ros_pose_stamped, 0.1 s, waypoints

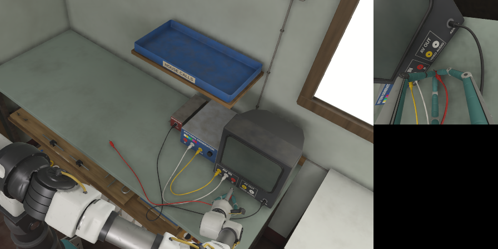R 597 -487 19, 83 12 -55, -54 -9 -84, 6, tips 0 -7 198, 10 4 199, -10 3 199. Base. Camera -183 -690 1283, 58 34 -74, 57 -81 8
pose: {position: {x: 0.5972, y: -0.4873, z: 0.0185}, orientation: {x: -0.667, y: 0.574, z: -0.312, w: 0.358}}
gripper: {position: 0.0064}
thumb: {thumb_x: 0.0000, thumb_y: -0.0066, thumb_z: 0.1979}
index: {index_x: 0.0105, index_y: 0.0041, index_z: 0.1989}
middle: {middle_x: -0.0104, middle_y: 0.0034, middle_z: 0.1988}
base: {forward: 0.0000, left: 0.0000, turn_left: 0.000}

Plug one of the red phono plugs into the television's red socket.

pose: {position: {x: 0.6006, y: -0.4852, z: 0.0146}, orientation: {x: -0.668, y: 0.574, z: -0.311, w: 0.357}}
gripper: {position: 0.0000}
thumb: {thumb_x: 0.0000, thumb_y: -0.0062, thumb_z: 0.1976}
index: {index_x: 0.0039, index_y: 0.0021, index_z: 0.1966}
middle: {middle_x: -0.0039, middle_y: 0.0023, middle_z: 0.1965}
base: {forward: 0.0001, left: 0.0001, turn_left: 0.000}
